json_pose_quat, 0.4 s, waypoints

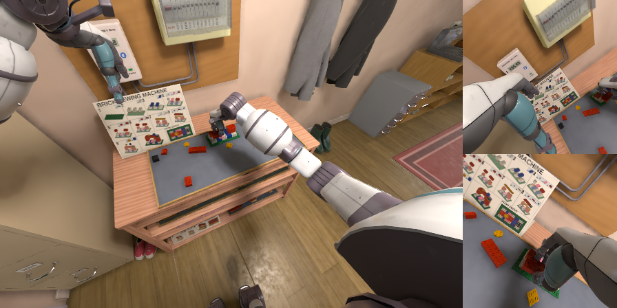R 778 -174 884, 0 0 -100, 99 17 0, 25, tips 22 35 153, 34 80 154, 9 81 154. L 688 129 1249, 0 0 -100, -100 0 0, 119, tips 22 14 152, 30 -130 154, 6 -130 154. Camera 149 -25 1497, 59 -21 -78, -33 -94 0
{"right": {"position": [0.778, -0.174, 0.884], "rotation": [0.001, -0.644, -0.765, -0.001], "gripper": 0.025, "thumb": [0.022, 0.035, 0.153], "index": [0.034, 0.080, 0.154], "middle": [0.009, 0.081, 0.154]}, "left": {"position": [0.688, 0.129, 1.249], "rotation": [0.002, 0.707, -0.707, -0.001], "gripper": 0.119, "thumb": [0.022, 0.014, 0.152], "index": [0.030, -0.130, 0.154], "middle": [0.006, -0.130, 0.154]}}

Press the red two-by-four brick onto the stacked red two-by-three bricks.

{"right": {"position": [0.829, -0.252, 0.896], "rotation": [-0.001, -0.669, -0.744, -0.003], "gripper": 0.010, "thumb": [0.026, 0.068, 0.141], "index": [0.032, 0.063, 0.149], "middle": [0.008, 0.064, 0.147]}}
